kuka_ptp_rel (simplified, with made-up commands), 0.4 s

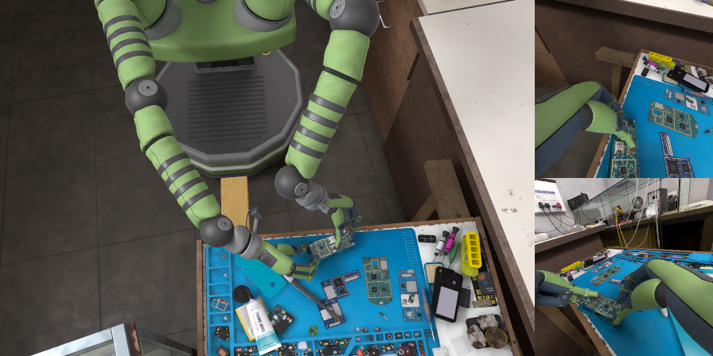R joints -7 99 53 23 -18 37 -17, 807 235 24, -26 68 -69, 88 45 11, 28, tips 15 19 147, 23 62 144, 6 62 144. L joints 12 59 22 80 93 -74 8, 778 329 27, 56 13 -81, 52 -82 23, 18, tips 16 -16 147, 15 -66 143, 6 -33 81. Torso joints 290. Camera 1113 157 1153, -42 -1 -91, 6 100 -4

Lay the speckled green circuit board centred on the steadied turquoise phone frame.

R: PTP_REL {A1 0.32, A2 -0.25, A3 -0.10, A4 0.71, A5 -0.05, A6 -0.30, A7 0.12}
R: GRIP(33.2)
R: SET_middle({middle_x 0.7, middle_y 1.2, middle_z -0.6})
L: PTP_REL {A1 1.08, A2 -1.16, A3 -0.22, A4 1.24, A5 -0.23, A6 0.83, A7 -0.23}
L: GRIP(19.2)
L: SET_thumb({thumb_x 0.7, thumb_y -1.1, thumb_z 0.0})
L: SET_index({index_x 0.2, index_y -1.3, index_z 0.5})
